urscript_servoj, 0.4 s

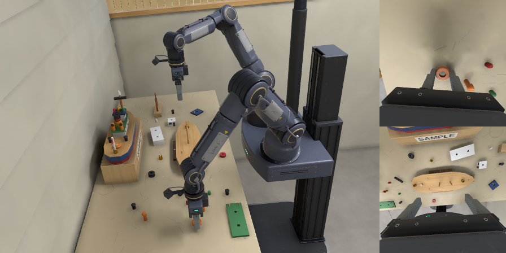R joints -9 26 29 84 -29 86 42, 445 -77 305, 0 0 -100, -1 -100 0, 110. L joints 22 34 -9 101 -21 37 -13, 426 409 25, 1 0 -100, 0 -100 0, 35. Torso joints 507. Base. Camera 422 1259 914, 0 -86 -51, -100 5 -8
servoj([-0.1487, 0.4606, 0.5034, 1.4612, -0.4984, 1.5050, 0.7314]) # right
rq_move(0) # right
servoj([0.3830, 0.5939, -0.1535, 1.7546, -0.3629, 0.6478, -0.2310]) # left
rq_move(175) # left
set_torso([0.507])
set_base([0.000, 0.000, 0.0000])

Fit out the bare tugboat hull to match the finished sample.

servoj([0.0340, 0.3772, 0.4395, 1.5243, -0.4841, 1.4368, 0.5538]) # right
rq_move(121) # right
servoj([0.2012, 0.4713, -0.1343, 1.8569, -0.4047, 0.7354, -0.1395]) # left
rq_move(204) # left
